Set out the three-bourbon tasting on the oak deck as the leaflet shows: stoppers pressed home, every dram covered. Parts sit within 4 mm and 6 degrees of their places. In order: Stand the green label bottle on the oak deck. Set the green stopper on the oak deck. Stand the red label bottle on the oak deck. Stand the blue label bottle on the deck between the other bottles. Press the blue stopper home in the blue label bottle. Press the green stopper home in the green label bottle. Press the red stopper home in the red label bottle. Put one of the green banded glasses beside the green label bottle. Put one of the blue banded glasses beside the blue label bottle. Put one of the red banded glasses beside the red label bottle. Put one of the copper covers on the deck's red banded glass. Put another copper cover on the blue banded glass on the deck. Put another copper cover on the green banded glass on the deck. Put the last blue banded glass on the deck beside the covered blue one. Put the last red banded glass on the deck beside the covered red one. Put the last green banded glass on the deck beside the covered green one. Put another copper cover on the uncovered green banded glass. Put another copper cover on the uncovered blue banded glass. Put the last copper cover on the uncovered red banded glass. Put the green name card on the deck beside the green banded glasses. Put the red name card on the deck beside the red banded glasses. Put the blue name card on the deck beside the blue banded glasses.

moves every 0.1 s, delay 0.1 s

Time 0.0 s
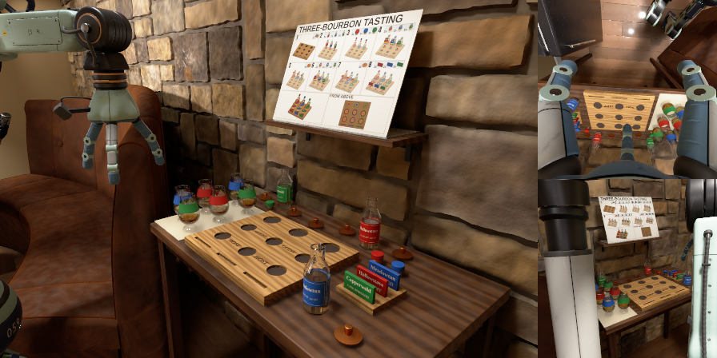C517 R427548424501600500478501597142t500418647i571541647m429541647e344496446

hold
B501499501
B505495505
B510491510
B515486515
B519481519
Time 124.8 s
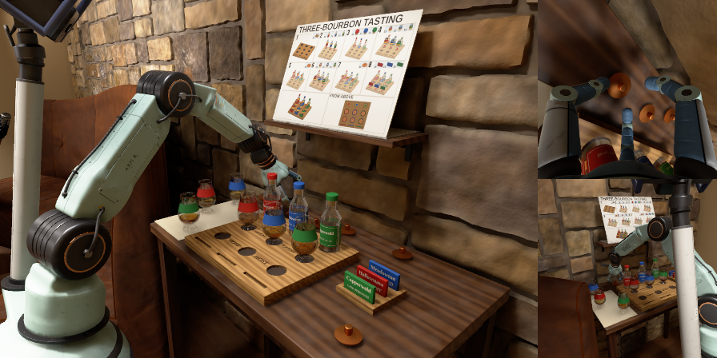C517 R518608539550584521573472438057t500464646i532518647m468518646e443517463

hold
hold
R502504500t500508500i493496500m507496500
R504508500501500499500t500512500i490494500m510494500
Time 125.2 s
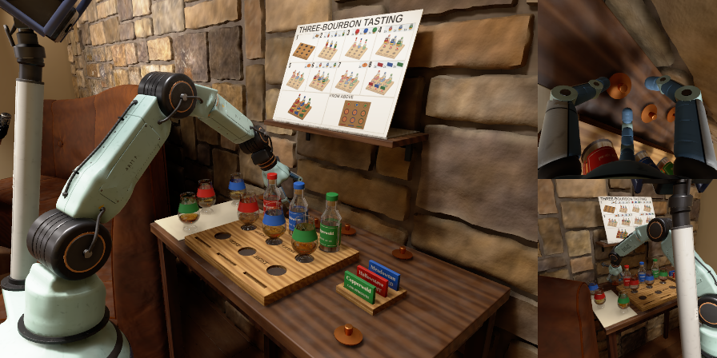C517 R519608539549585521573473437057t500464646i532518647m468518646e443518463

R506511501t500511500i490494500m510494500
R506511502t500503499i495498499m504498499
R505510502t500511496i485492494m514492494
R503507501t500503499i496498499m504498499
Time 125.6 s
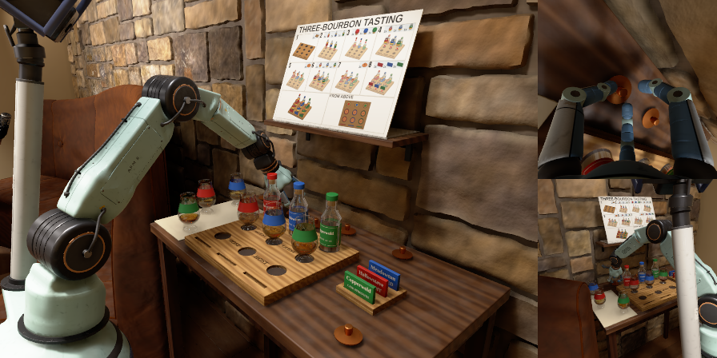C517 R521613540550584521572473436034t500475646i522512646m478513646e445520465

R502503500t500511497i487493495m512493495
Rt500495502i504503503m495503503
R500500500t500496502i505503503m495503503
Rt500493503m492504504
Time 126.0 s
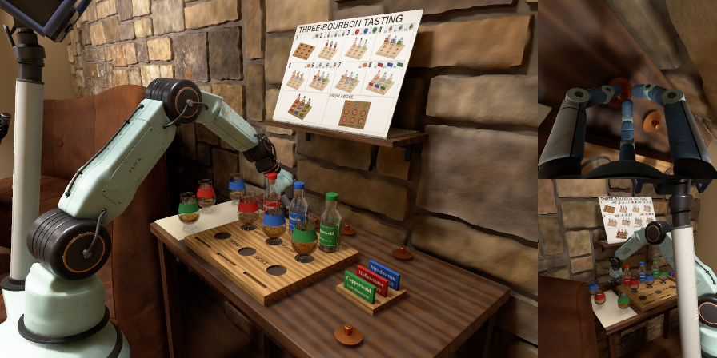C517 R522614540550584521572473436020t500480645i514509644m485509644e446521465

Rt500506501m504498501
hold
Rm506496500
Ri501500500m503498500
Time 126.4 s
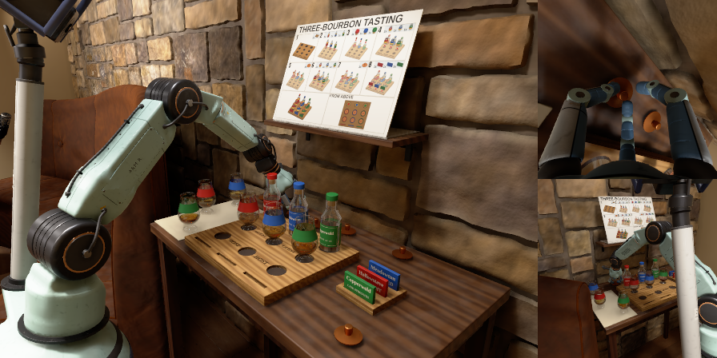C517 R522614540550584521572473436022t500483647i520512647m485509646e446521465

Rt500502500m502498500
Rt500503500m503498500
Rt500504500m504497500
Rt500505499m505496499
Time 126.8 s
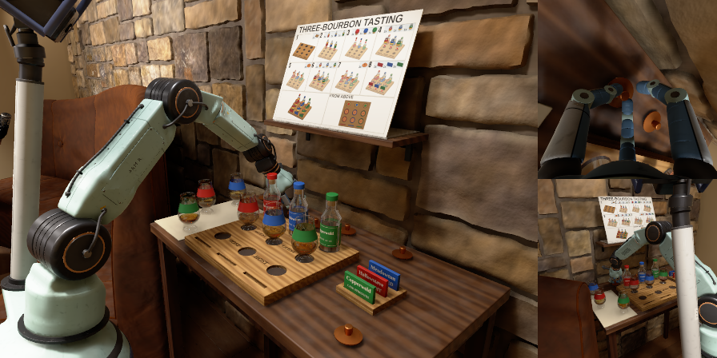C517 R522614540550584521572473436021t500484647i520512647m486509647e446521465

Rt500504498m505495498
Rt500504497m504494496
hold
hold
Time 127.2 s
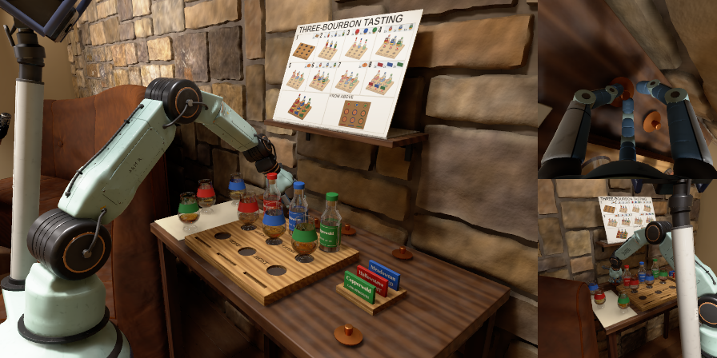C517 R522614540550584521572473436020t500485647i520512647m487508647e446521465

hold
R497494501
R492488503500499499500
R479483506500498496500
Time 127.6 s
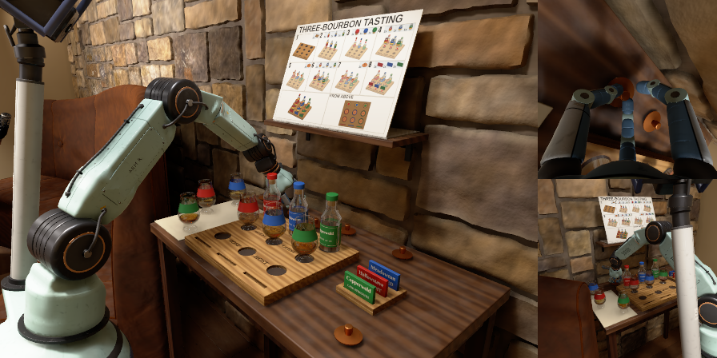C517 R521613540550584521572473436020t500485646i520512647m487508647e444519464

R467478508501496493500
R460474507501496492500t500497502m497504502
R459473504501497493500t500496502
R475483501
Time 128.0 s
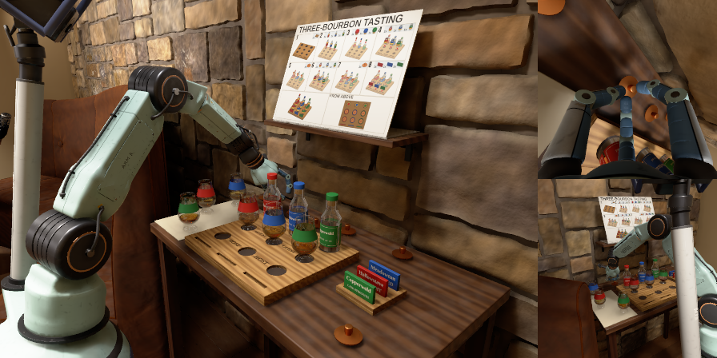C517 R506603543557578525573467440016t500487646i520512647m489505645e434511460

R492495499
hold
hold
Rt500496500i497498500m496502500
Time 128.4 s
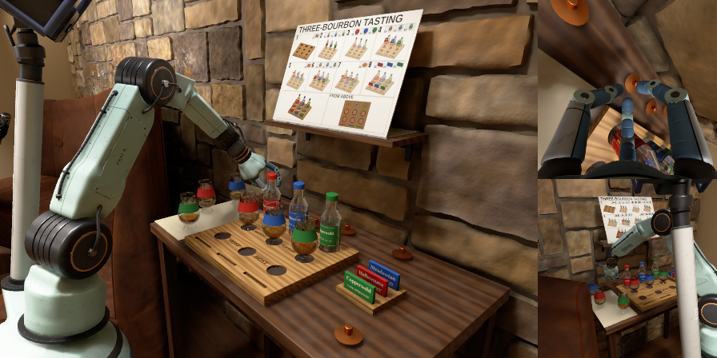C517 R502600543558577526572466440020t500485647i520512647m487508646e433510459

R502500502500501500500t500492500i500501500m493504500
R508500507501504502500i500501500
R515501511501507503500i501501500
R524505508502509502500
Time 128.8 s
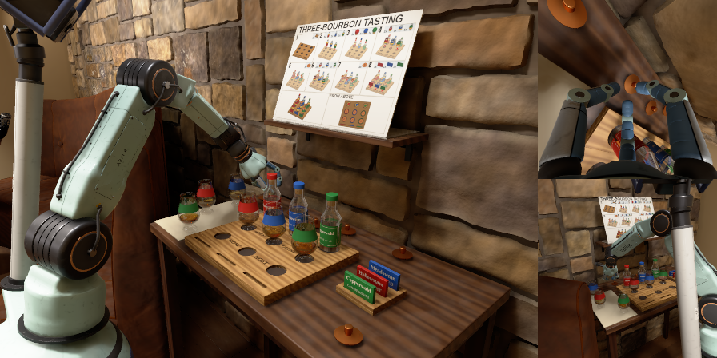C517 R505600545558578524570467437029t500478647i520512647m481511646e435512462

R531509502503512501500
R528513492502512500500
R518515484500510500500
R510513485499507500500
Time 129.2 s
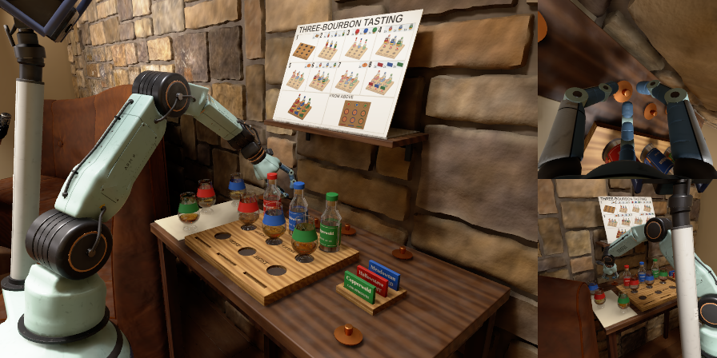C517 R516604544560579516559470425030t500477647i520512647m480512646e440518466

R504510490499504501500
R501507494499502501500
hold
R500500500
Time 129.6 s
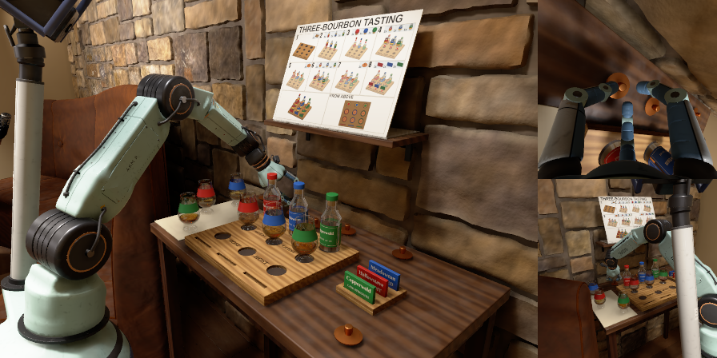C517 R518608540559580512556470422030t500477647i520512647m480512647e441519466

hold
R501501500
R503504501
R505508502500501500500
R507511502
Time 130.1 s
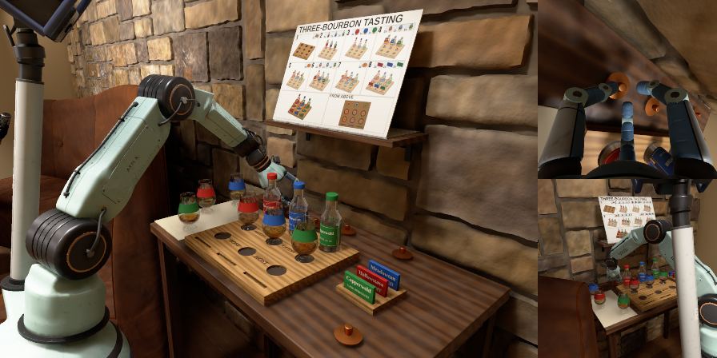C517 R519609540559580512555470422030t500477647i520512647m480512647e442520467

R508512502
R506510501
R504507501
R502504501
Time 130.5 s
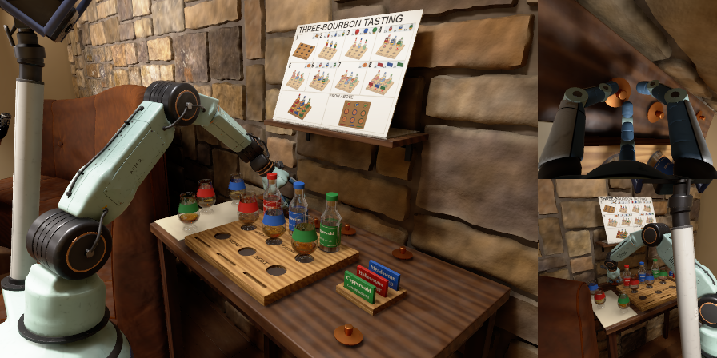C517 R522614541559580511555470422030t500477647i520512647m480512647e444523469

R501501500
hold
hold
Rt500508500m507496500
hold
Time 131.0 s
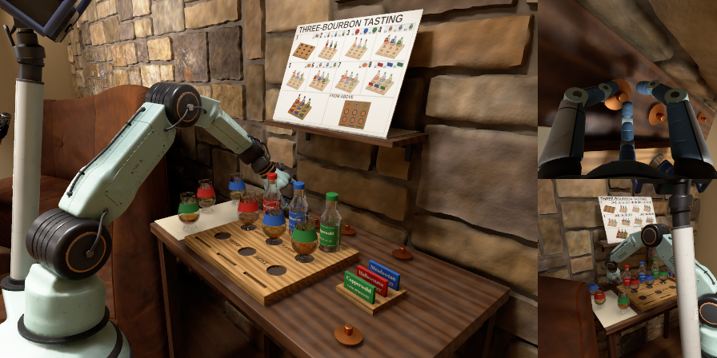C517 R522615541560580511555470422030t500477647i520512647m480512647e444524469

hold
hold
Rt500502500m503498500
Rt500503499m504496499
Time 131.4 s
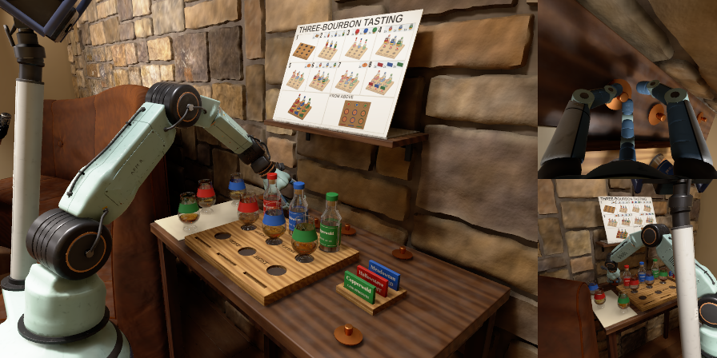C517 R522615541560580511555470422022t500484647i520512647m485509647e444524469

Rt500504498m505495498
Rt500505498m506494497
Rt500505497m506494496
Rt500505497m506493495
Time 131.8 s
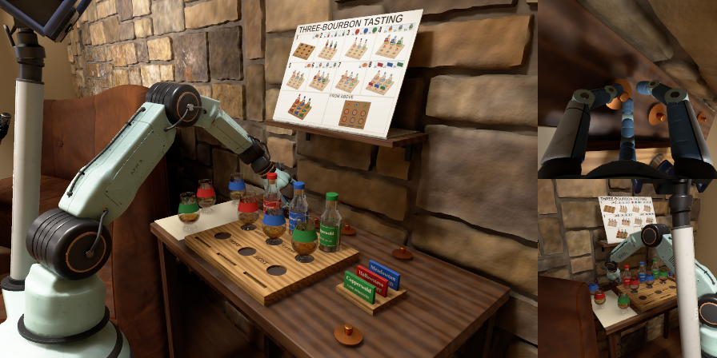C517 R522615541560580511555470422020t500484647i520512647m487508647e444524469

hold
hold
R497494501500499500500
R493487501500498499500
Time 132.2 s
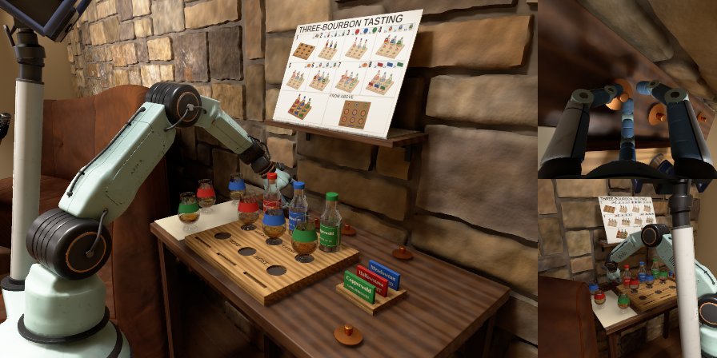C517 R522614541559580511555470422020t500484646i520512647m487508646e444523469

R481480502500494498500
R469476503501491497500
R462472502501491497500
R459470499500491498500
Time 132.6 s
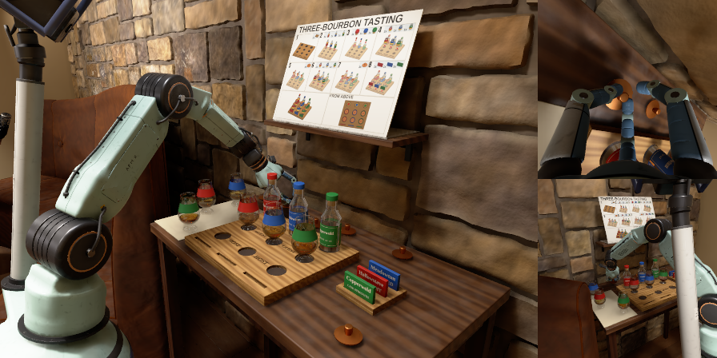C517 R512605542561577518561469427020t500484646i520512647m487508646e436514463

R460469494500494499500
R464468488
R468467480499502502500
R474468472499505503500
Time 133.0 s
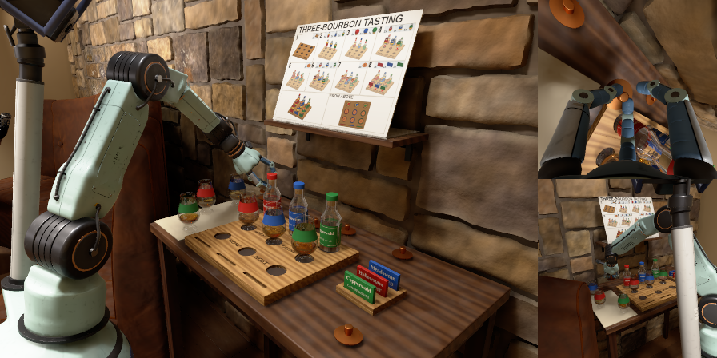C517 R495591539561576523566468432020t500484646i520512647m487508646e427503451

R480471464499508503500
R486474458498509504500
R491480454498508503500
R495485452499507502500
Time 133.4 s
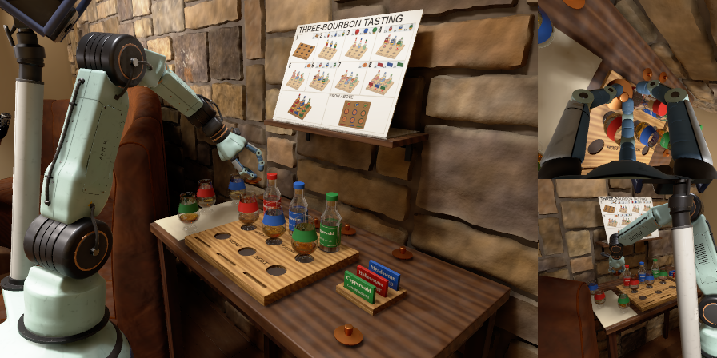C517 R487579522560579516560470426020t500484646i520512647m487508646e420496435

R497493453499505501500
R499499456499503501500
R499505470
R499508484
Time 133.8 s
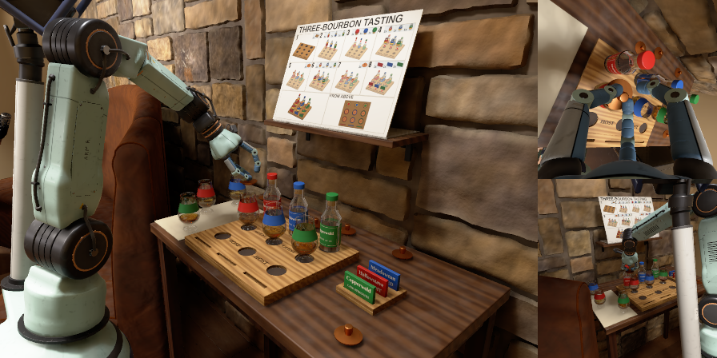C517 R486577503560579512556470423020t500484646i520512647m487508646e415493422

R500507495500501500500
hold
hold
hold
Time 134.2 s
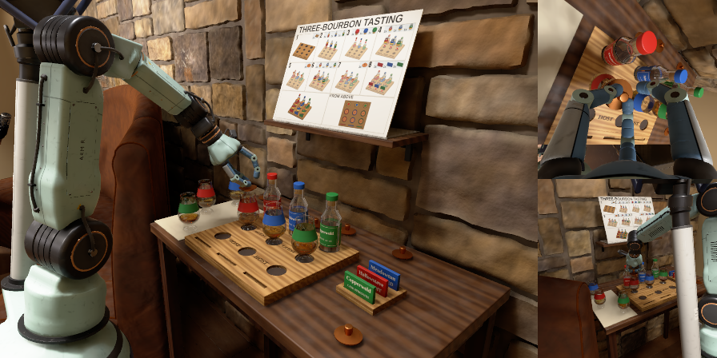C517 R485579500560579512555470422020t500484646i520512647m487508646e415493422

R500501499500500501500
R501503499502500503500
R501504500503500503500
R500505500
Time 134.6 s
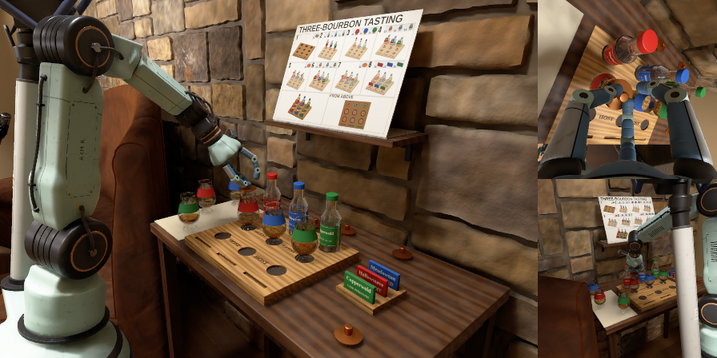C517 R486580500557581513556473422020t500484646i520512647m487508646e414493422

R500505500
R500505500
R500506500
R500505500
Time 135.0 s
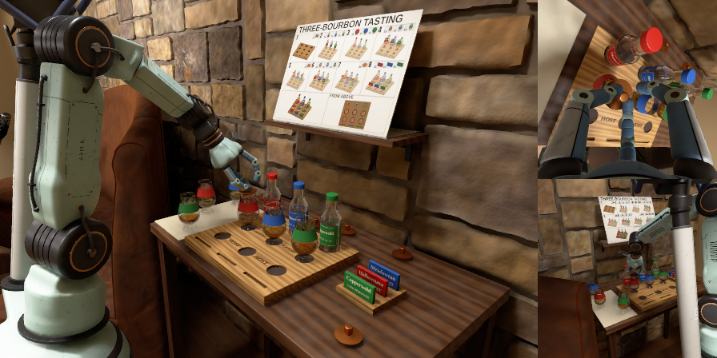C517 R486582500557581514556474421020t500484646i520512647m487508646e415493423

hold
hold
Rt500501500m499500500
Rt500501500m500500501
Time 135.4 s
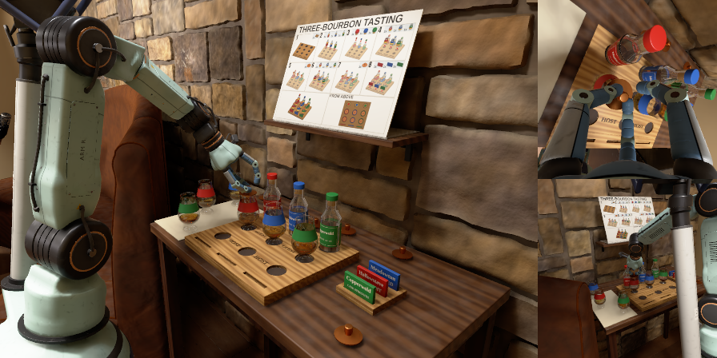C517 R486583500557581514556474421020t500484646i520512647m487508646e415493423

Rt500499500m499500500
Rt500497500i503502500m499501500
Rt500495500i504503500m497501499
R499499500i501501500
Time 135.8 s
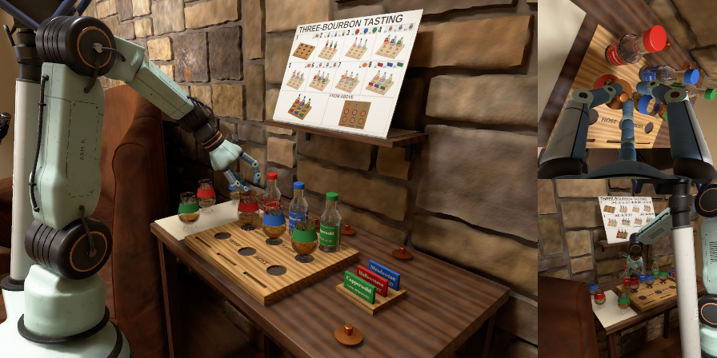C517 R486583500557581514556474421024t500482647i521513647m485509647e415493423

R498494499t500496500i499499500m495502500
R496487499499500499500i498498500
R493481503496497496500
R492479508492494493500t500499500
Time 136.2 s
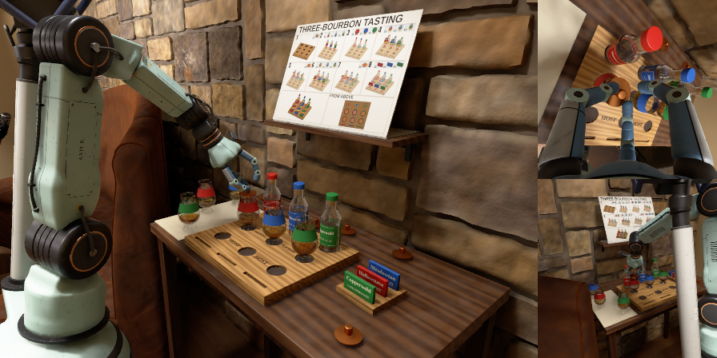C517 R484579500558580513556472422030t500477647i521512647m481511646e414493421

R495481514489494490500
R499484520488494489500m499500500
R505490523488493489500
R510494524488493489500
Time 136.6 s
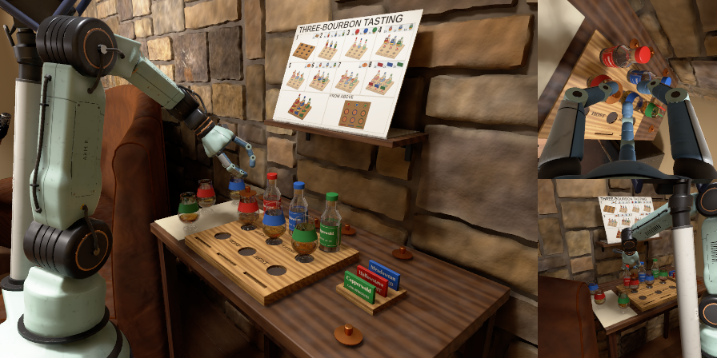C517 R483571507568573507558452434031t500477647i521512647m480512647e417494427

R516498523487493489500
R522500522488493488500
R530503522489493488500
R536505521490494488500
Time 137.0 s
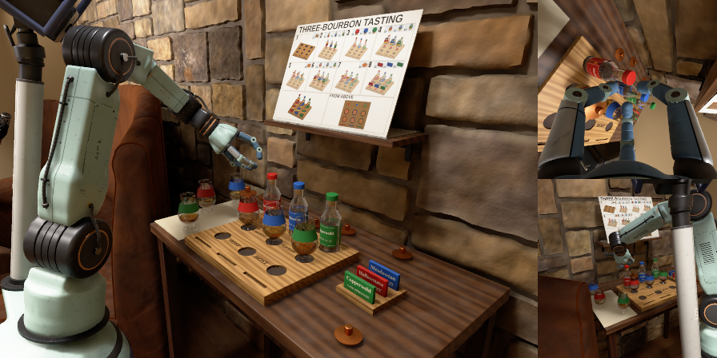C517 R491570516579561502554432451031t500476647i521512647m479512647e421498441

R542508518495494489500
R547510514500494491500
R550512509506495496500
R550515505510495502500
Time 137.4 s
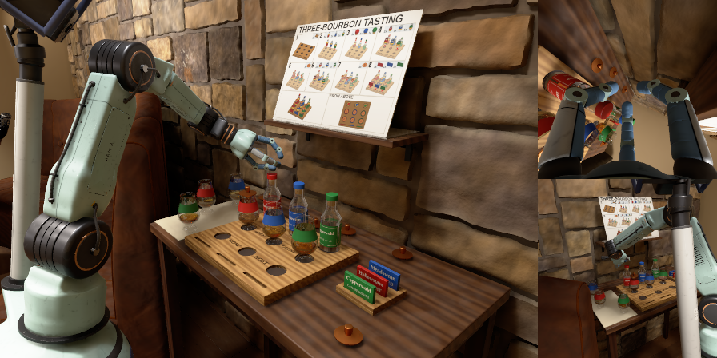C517 R511573524587550505547422459031t500476647i521512647m479512647e428503450

R547517500512496508500
R542518496512496511500
R535520493510497514500
R527521491508497515500
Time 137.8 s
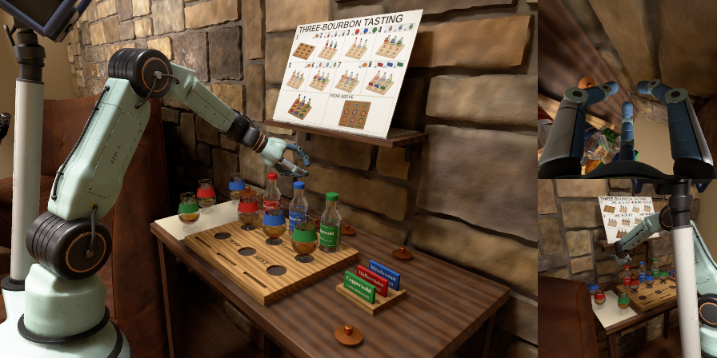C517 R530581524579559518559436450031t500476647i521512647m479512647e436506450

R520519491506497513500
R515518491504498512500
R509518491502498511500
R505517492501498511500
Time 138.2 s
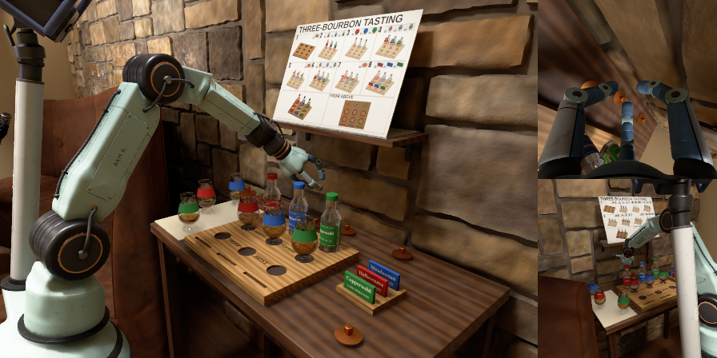C517 R538590520565572525571453448031t500476647i521512647m479512647e442509450

R502519491500498512500
R499522491499498512500
R495525492499497513500
R492526493499497514500
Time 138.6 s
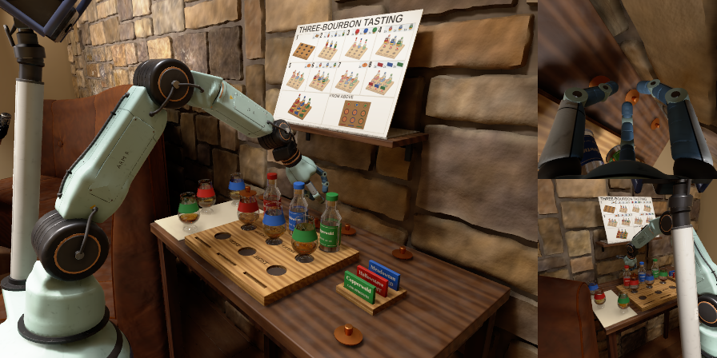C517 R538600517551582526580466451031t500476647i521512647m479512647e447512450

R494521495499497511500
R497515498499498507500
R498508500499499503500
hold
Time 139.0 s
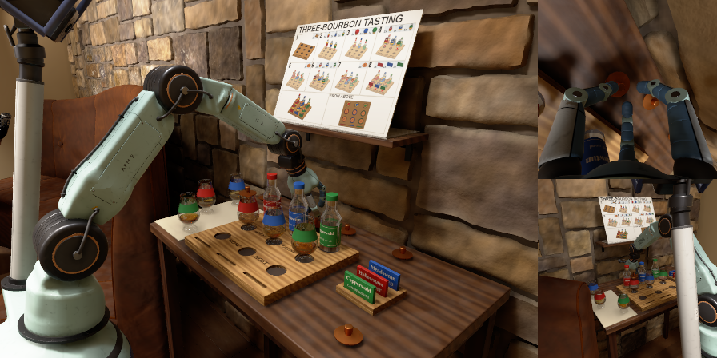C517 R535608515538589526586477454031t500476647i521512647m479512647e450514451

R500500500
hold
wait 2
R502504500
R504509501500500501500
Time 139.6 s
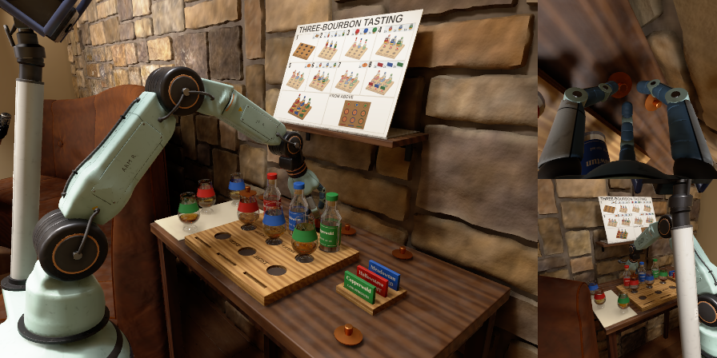C517 R535608515538589526586476454031t500476647i521512647m479512647e450515451

R505512502
R504512503
R503510503
R502507502
